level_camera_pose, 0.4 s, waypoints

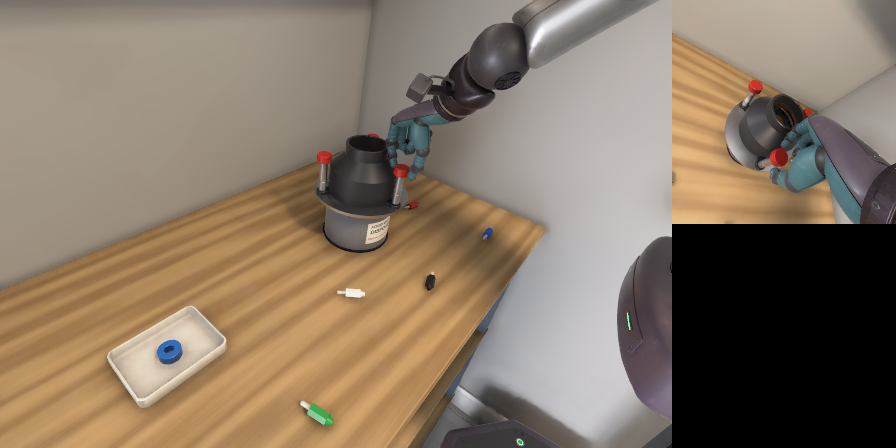R 144 288 589, 1 100 1, -52 0 86, 20, tips 15 22 125, 15 72 125, 7 44 74, -10 41 65, -22 40 58. Base. Camera 483, 5 58 81, 100 -8 0
R536572397501600501448500586020t500500500i500500500m500500500r500500500l500500500 B500500500

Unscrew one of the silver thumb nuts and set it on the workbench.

R536572397501600501533498595021t500499500i501500500r500499501l500500501
